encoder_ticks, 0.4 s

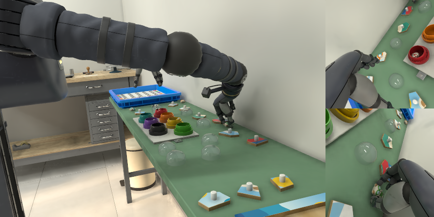R joints 76 14 -93 53 112 -45 -73, 659 -3 15, 26 1 -97, -4 100 0, 13, tips 15 27 124, 15 67 126, 7 43 74, -10 40 66, -22 40 59. L joints 65 90 -71 114 88 -48 -1, 470 390 137, 0 0 -100, -91 42 0, 96, tips 15 12 123, 21 -106 124, 4 -106 125, -13 -107 122, -28 -104 102. Torso joints 665. Base. Camera 179 -829 301, 27 94 -22, 95 -30 -8
2909,2210,985,2651,3328,1531,1221,13,15,27,124,15,67,126,7,43,74,-10,40,66,-22,40,59,2791,3067,1237,3340,3049,1505,2035,96,15,12,123,21,-106,124,4,-106,125,-13,-107,122,-28,-104,102,665,0,0,2048

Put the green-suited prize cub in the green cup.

2909,2210,985,2649,3328,1530,1220,0,15,32,124,16,59,124,7,44,73,-10,40,65,-21,40,59,2791,3066,1237,3339,3049,1505,2035,96,15,12,123,21,-106,124,4,-106,125,-13,-107,122,-28,-104,102,665,0,0,2048
